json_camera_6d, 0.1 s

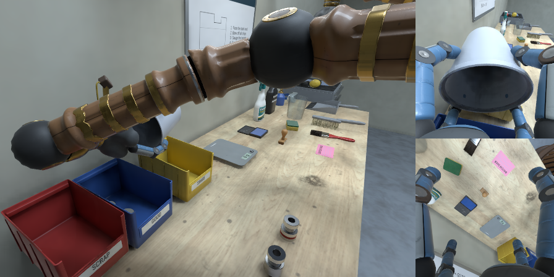R 500 -379 967, -3 90 43, -57 33 -75, 195, tips 0 -110 179, 109 0 179, 0 109 179, -109 0 179. L -177 -42 621, 35 -19 92, 70 -60 -39, 126, tips 0 74 179, 71 2 179, 1 -71 179, -73 4 179. Camera 498, 3 -90 -43
{"right": {"position": [0.500, -0.379, 0.967], "rotation": [0.818, 0.272, -0.507, -0.574, 0.334, -0.747], "gripper": 0.195, "thumb": [0.000, -0.110, 0.179], "index": [0.109, 0.000, 0.179], "middle": [0.000, 0.109, 0.179], "ring": [-0.109, 0.000, 0.179]}, "left": {"position": [-0.177, -0.042, 0.621], "rotation": [-0.621, -0.780, 0.075, 0.702, -0.597, -0.389], "gripper": 0.126, "thumb": [0.000, 0.074, 0.179], "index": [0.071, 0.002, 0.179], "middle": [0.001, -0.071, 0.179], "ring": [-0.073, 0.004, 0.179]}}

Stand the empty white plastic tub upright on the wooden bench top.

{"right": {"position": [0.500, -0.379, 0.967], "rotation": [0.818, 0.273, -0.506, -0.574, 0.335, -0.747], "gripper": 0.195, "thumb": [0.000, -0.110, 0.179], "index": [0.109, 0.000, 0.179], "middle": [0.000, 0.109, 0.179], "ring": [-0.109, 0.000, 0.179]}, "left": {"position": [-0.169, -0.046, 0.619], "rotation": [-0.619, -0.781, 0.087, 0.704, -0.600, -0.380], "gripper": 0.111, "thumb": [0.001, 0.050, 0.175], "index": [0.036, 0.014, 0.171], "middle": [-0.001, -0.054, 0.178], "ring": [-0.052, 0.004, 0.177]}}
